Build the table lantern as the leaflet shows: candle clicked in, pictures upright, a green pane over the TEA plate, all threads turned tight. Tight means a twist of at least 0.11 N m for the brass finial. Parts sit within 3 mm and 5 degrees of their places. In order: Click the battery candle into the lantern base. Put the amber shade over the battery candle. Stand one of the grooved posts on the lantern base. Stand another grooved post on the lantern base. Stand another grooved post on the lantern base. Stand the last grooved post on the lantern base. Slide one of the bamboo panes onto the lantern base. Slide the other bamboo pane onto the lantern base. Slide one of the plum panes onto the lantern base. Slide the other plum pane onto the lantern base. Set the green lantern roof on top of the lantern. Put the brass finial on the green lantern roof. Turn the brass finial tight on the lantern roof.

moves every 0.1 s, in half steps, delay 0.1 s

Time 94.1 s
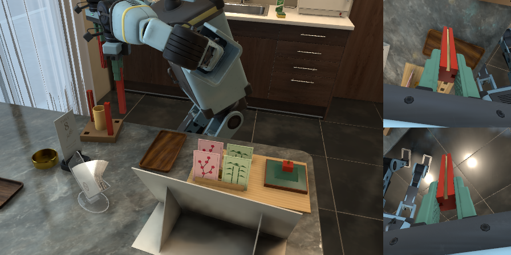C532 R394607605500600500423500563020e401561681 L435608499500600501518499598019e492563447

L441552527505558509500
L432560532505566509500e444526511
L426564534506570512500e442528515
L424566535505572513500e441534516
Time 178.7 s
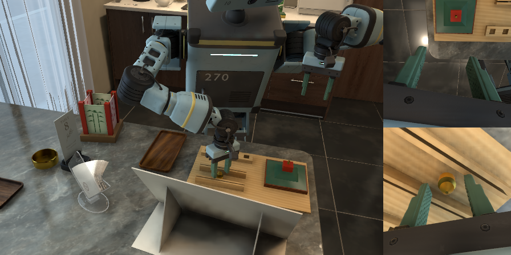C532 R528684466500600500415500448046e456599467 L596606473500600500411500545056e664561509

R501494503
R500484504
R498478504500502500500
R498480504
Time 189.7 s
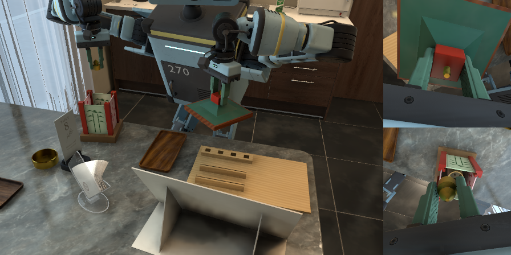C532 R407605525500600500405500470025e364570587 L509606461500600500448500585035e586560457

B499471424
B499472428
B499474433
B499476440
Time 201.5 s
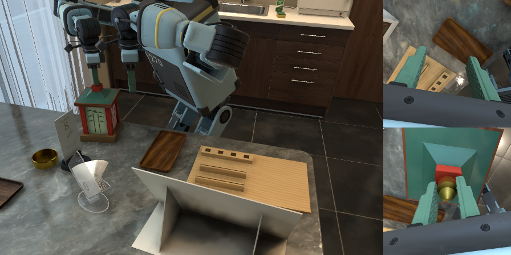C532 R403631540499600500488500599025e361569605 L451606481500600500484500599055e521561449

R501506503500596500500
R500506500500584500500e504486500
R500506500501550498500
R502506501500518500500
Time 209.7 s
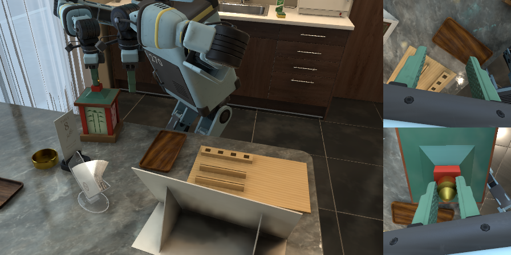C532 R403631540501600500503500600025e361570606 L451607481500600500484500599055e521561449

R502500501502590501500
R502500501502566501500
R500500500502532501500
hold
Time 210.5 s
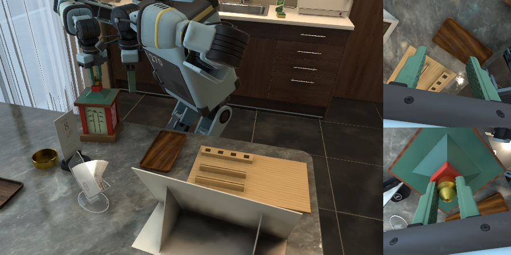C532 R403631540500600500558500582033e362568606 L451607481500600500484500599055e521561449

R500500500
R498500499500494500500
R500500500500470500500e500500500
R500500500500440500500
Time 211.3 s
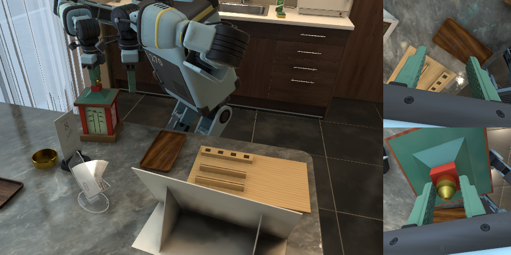C532 R403632540500600500492500600034e361571605 L451607481500600500484500599055e521561449

R500500500500396500500
R500500500500396500500e496514500
R500500500500396500500
R500500500501396498500e498510499
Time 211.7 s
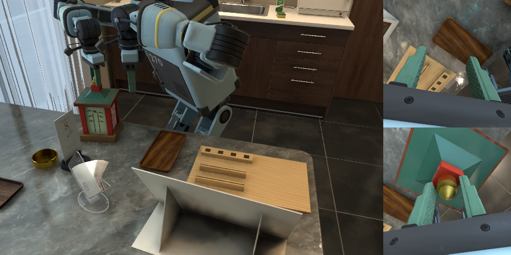C532 R403632540500600500424500565034e360575605 L451607481500600500484500599055e521562449

R500498500501398498500
R500502500500398500500
R500502500500396500500
R500498500500396500500e497510501
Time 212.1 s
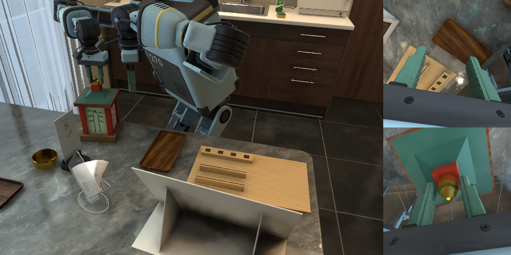C532 R403632540500600500400500493034e360578605 L451607481500600500484500599055e521561449

R500500500500396500500
R500500500500396500500
R500502500501398498500e498512499
R500500500501398498500
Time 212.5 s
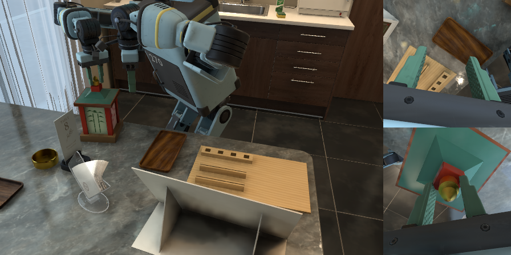C532 R403632540500600500435500424034e359580604 L451607481500600500484500599055e521561449

R500500500500396500500
R500500500498396499500e500506500
R500500500500396500500
R500500500500396500500
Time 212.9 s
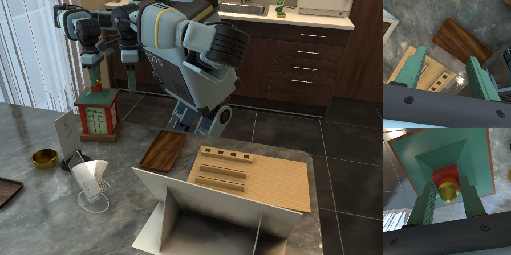C532 R403631540500600500507500400034e359582604 L451606481500600500484500599055e521561449

R500502500501396498500
R498500499500396500500e501506498
R500500500500398500500
R502500501500396500500
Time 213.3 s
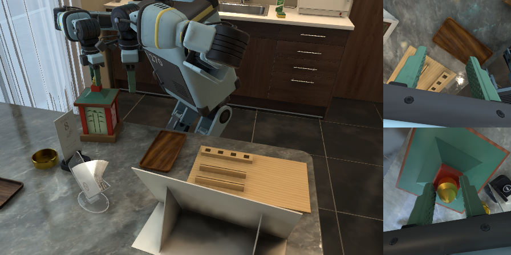C532 R403631540500600500575500434034e359584604 L451606481500600500484500599055e521561449

R500502500501396498500
R498500499499398497500
R500500500498406499500e500504500
R500500500500420500500
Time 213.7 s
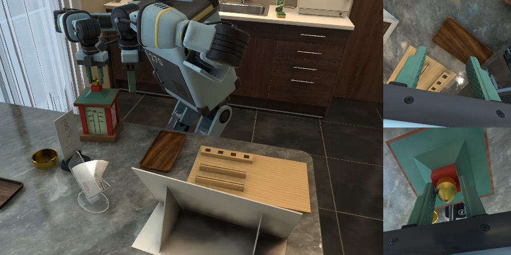C532 R403632540501600500600499506034e359587604 L451607481500600500484500599055e521561449

R500498500500452500500
R500500500500482500500
hold
hold
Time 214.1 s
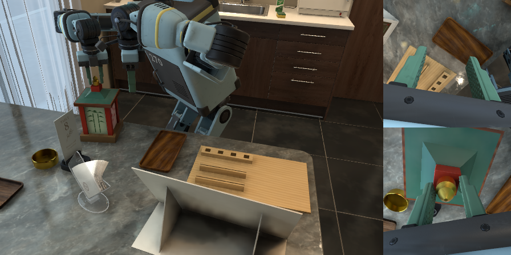C532 R403632540500600500594500535034e359588603 L451607481500600500484500599055e521561449

R500500500500502500492
hold
R500500500500500500500
R500500500500500500492
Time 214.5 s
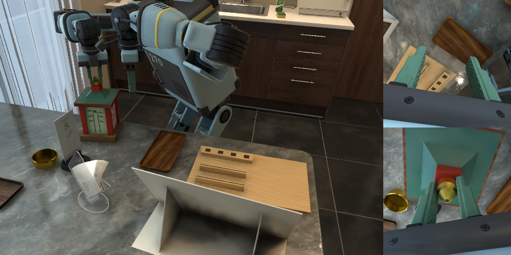C532 R403632540500600500594500535026e359587603 L451607481500600500484500599055e521561449

hold
R500500500500500500492
R500500500500504500500
R500500500500530500500
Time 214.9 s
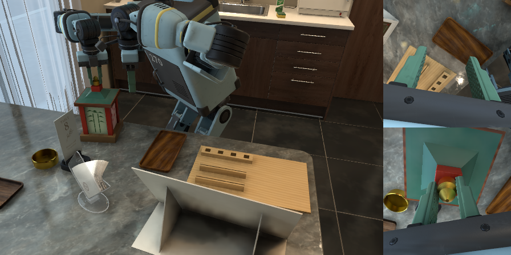C532 R403632540500600500594500534025e359588603 L451607481500600500484500599055e521561449

R500500500500560500500
R500500500500584500500e498490504
R502500501500598500500
R502500501500602500500
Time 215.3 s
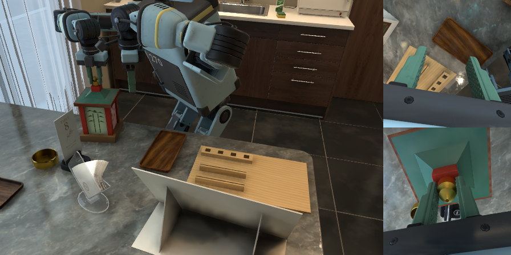C532 R403632540500600500599500486025e359587604 L451607481500600500484500599055e521561449

R500500500499604502500e502488501
R500500500500604500500
R500500500500604500500
R500500500502602501500e499488502
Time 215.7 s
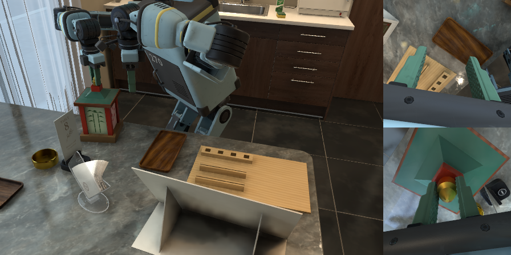C532 R403632540500600500552500414025e359585604 L451607481500600500484500599055e521561449

R500500500502602501500
R500500500502604501500
R500500500502604501500e503484499
R499500502502604501500
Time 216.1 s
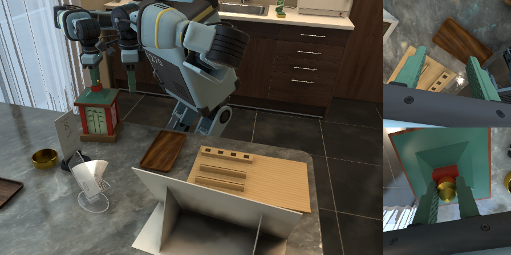C532 R403632540500600500477500403025e359582604 L451606481500600500484500599055e521561449

R499500502502604501500
R500500500502604501500
R500500500502604501500e503482499
R500500500500604500500
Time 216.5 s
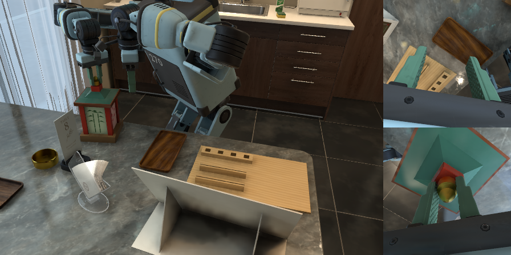C532 R403632540500600500415500447025e360579605 L451607481500600500484500599055e521561449

R502500501500604500500
R500500500500604500500
R500500500500604500500e504482502
R500500500500604500500
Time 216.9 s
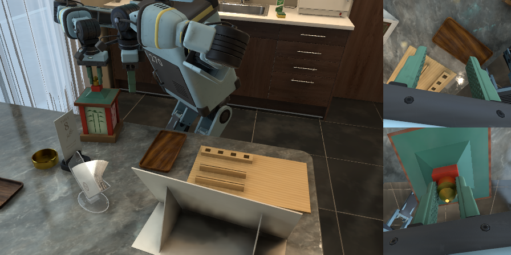C532 R403632540500600500403500523025e360576605 L451606481500600500484500599055e521561449

R502500501500604500500
R501500503500604500500
R500500500500602500500e504480500
R500500500500604500500
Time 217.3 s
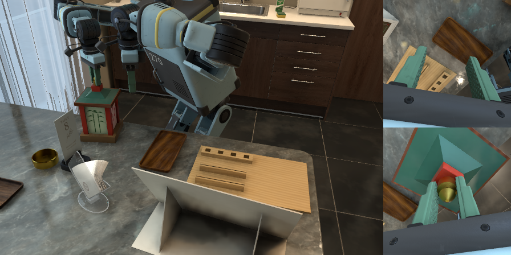C532 R403632540500600500447500585025e361573605 L451607481500600500484500599055e521561449

R500500500502604501500
R500500500502602501500
R500500500500602500500e504484502
R501500503502596501500
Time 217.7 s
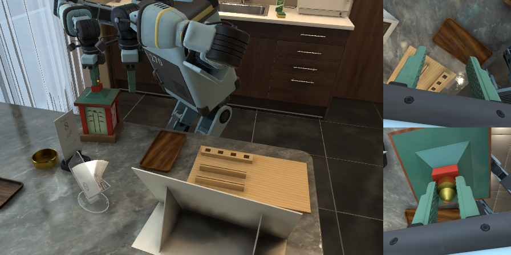C532 R403632540500600500522500597025e361570606 L451607481500600500484500599055e521561449

R500500500502582501500
R500500500500548500500
R500500500500518500500
hold
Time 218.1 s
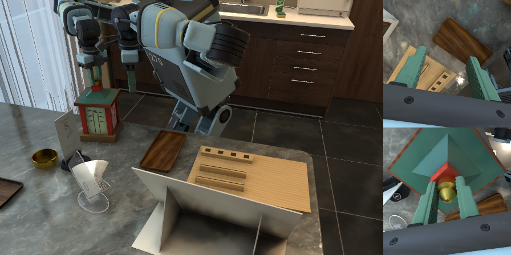C532 R403632540500600500558500581025e362568606 L451607481500600500484500599055e521561449

hold
R500500500500498500510
hold
hold
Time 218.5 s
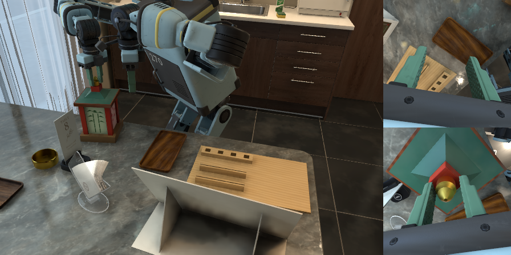C532 R403632540500600500558500582035e362568606 L451607481500600500484500599055e521561449

hold
R500500500500496500500
R500500500500470500500e500500500
R500500500500438500500
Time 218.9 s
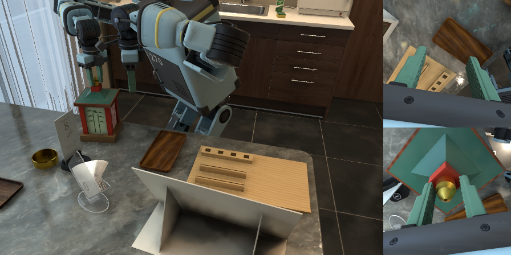C532 R403632540500600500550500587035e362568606 L451607481500600500484500599055e521561449

R500500500501414498500
R500500500501400498500e495516497
R500500500500394500500
R500498500500394500500
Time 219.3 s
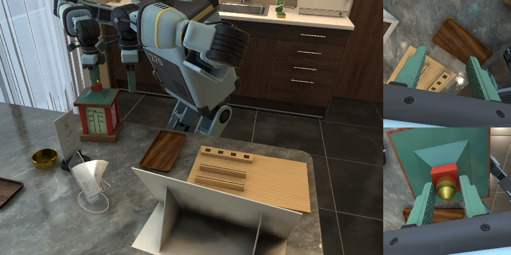C532 R403632540500600500480500598035e361572605 L451607481500600500484500599055e521561449

R500500500500394500500e496510498
R500502500500394500500
R502500501500394500500
R500498500500392500500e497510501
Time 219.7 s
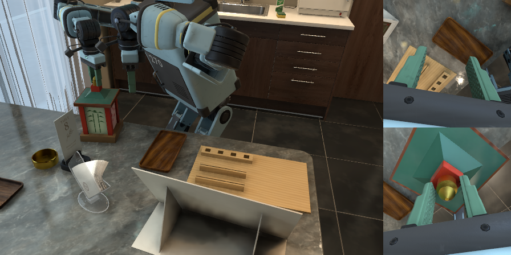C532 R403632540500600500416500554035e360575605 L451606481500600500484500599055e521562449

R500500500501392498500
R500500500501394498500
R500502500500394500500
R500500500500394500500e498510499
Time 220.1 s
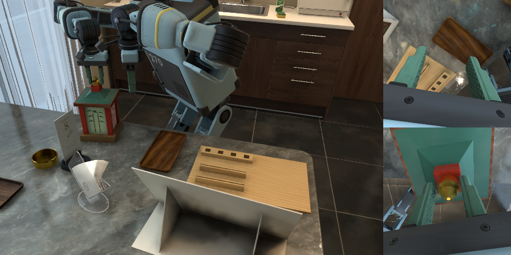C532 R403632540500600500401500486035e360578605 L451607481500600500484500599055e521561449

R500500500500394500500
R500500500500394500500
R500502500500394500500e498510499
R500500500501394498500
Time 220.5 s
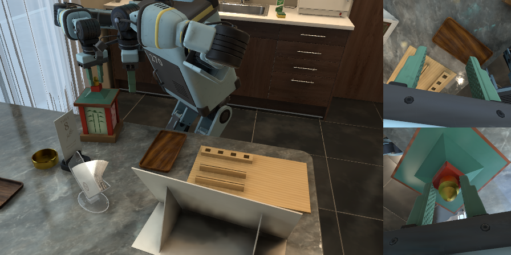C532 R403632540500600500449500414035e359581604 L451607481500600500484500599055e521561449

R500500500501394498500
R500500500498392499500e500508500
R500500500498392499500
R500500500500394500500
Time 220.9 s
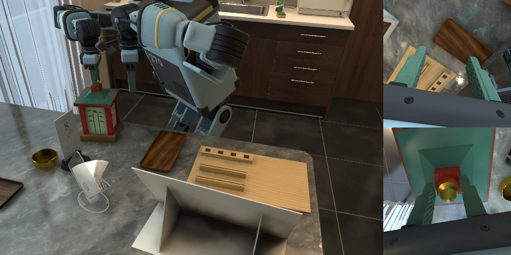C532 R403632540500600500528500404035e359583604 L451606481500600500484500599055e521561449

R500502500500394500500
R500500500500396500500e502504496
R500500500500404500500
R500500500500416500500
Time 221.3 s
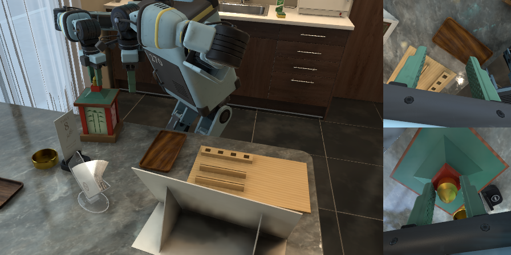C532 R403632540500600500582500443035e359585604 L451606481500600500484500599055e521561449

R500500500500448500500
hold
hold
hold
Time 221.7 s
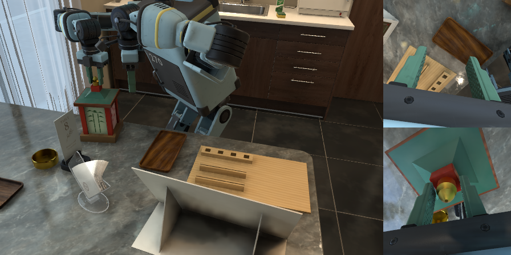C532 R403632540500600500596500472035e359586604 L451607481500600500484500599055e521561449

R500500500500500500492
hold
R500500500500500500492
R500500500500500500492
hold
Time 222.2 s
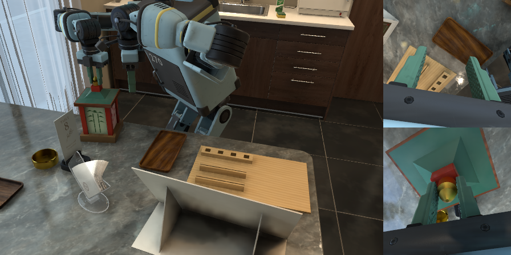C532 R403632540500600500596500472026e359586604 L451607481500600500484500599055e521561449

R500500500500500500492
R500500500500516500500
R500500500500546500500
R500500500500572500500e498492504
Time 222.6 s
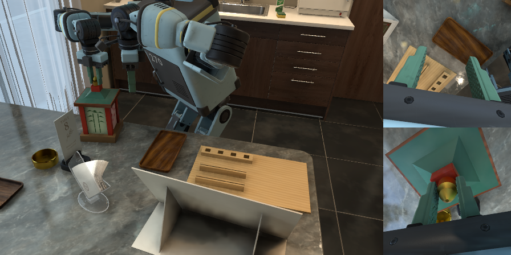C532 R403632540500600500593500463025e359586604 L451607481500600500484500599055e521561449

R500500500500588500500
R500500500500596500500
R500500500500600500500e502486501
R500500500500602500500
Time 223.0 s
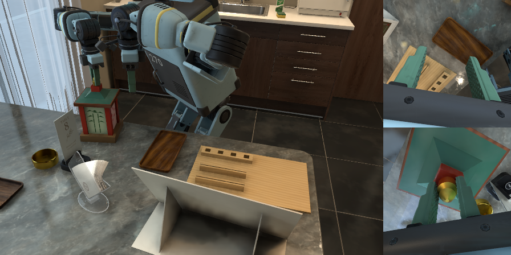C532 R403632540500600500550500413025e359585604 L451607481500600500484500599055e521561449

R500500500500602500500
R500500500500600500500
R500500500501600503500e503484499
R500500500502600501500
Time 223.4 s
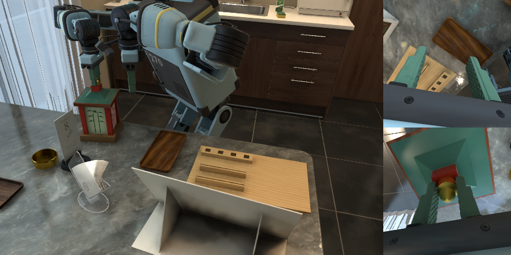C532 R403632540501600500476500403025e359583604 L451607481500600500484500599055e521561449

R500502500500600500500
R499500502500602500500e501486503
R499500502500600500500
R502500501502600501500
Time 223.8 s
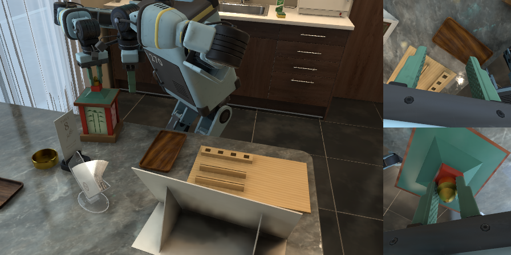C532 R403632540500600500411500455025e359579605 L451607481500600500484500599055e521561449

R502502501502602501500
R500502500500600500500e501488503
R500502500500600500500
R500502500502600501500
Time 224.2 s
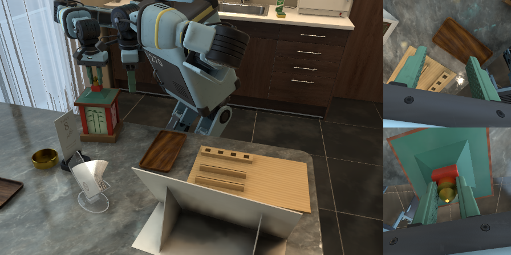C532 R403632540500600500404500528025e360577605 L451607481500600500484500599055e521562449

R500502500502602501500e505480498
R500500500500602500500
R500500500499602502500
R502500501499598502500
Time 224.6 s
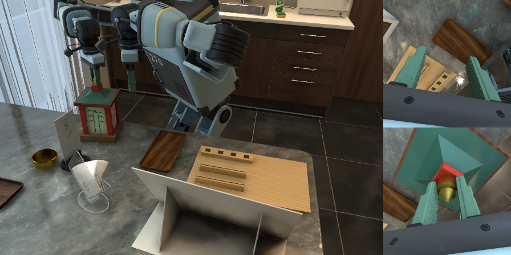C532 R403632540500600500442500581025e360574605 L451607481500600500484500599055e521561449

R500500500500590500500
R499500502502566501500e502486501
R500500500500532500500
R500500500
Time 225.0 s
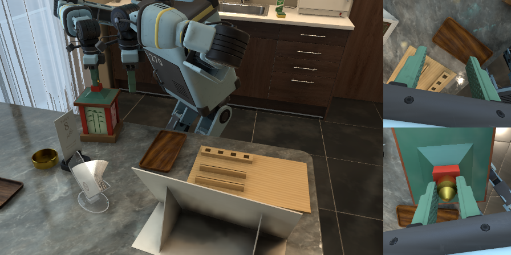C532 R403632540500600500495500600025e361571605 L451607481500600500484500599055e521561449

hold
hold
R500500500500526500500
R500500500502554501500
R500500500502566501500
